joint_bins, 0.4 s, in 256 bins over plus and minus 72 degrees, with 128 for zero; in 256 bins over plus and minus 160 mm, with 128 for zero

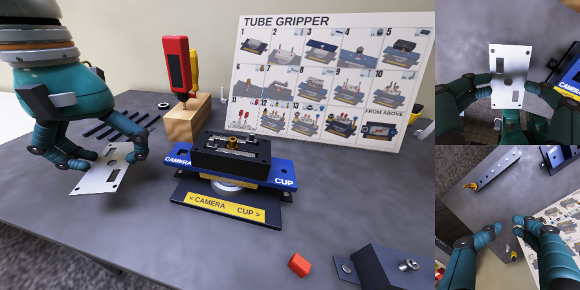R joints 74 95 -43 123 111 -100 7, 332 -331 275, 0 -1 -100, 72 69 -1, 16, tips 0 -17 145, 12 16 147, -12 16 146. L joints 112 58 -121 121 -87 49 -7, 369 175 61, 0 -1 -100, 11 -99 1, 49, tips 0 35 132, 12 -31 131, -12 -31 131. Torso joints 484. Base. Head 0 38. Camera 195 0 233, 79 0 -61, 0 -100 0

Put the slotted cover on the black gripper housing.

128 128 128 128 128 128 128 34 128 128 128 128 128 128 128 128 128 138 134 130 131 139 134 122 69 128 126 127 128 130 127 128 129 128 127 128 128 128 128 128
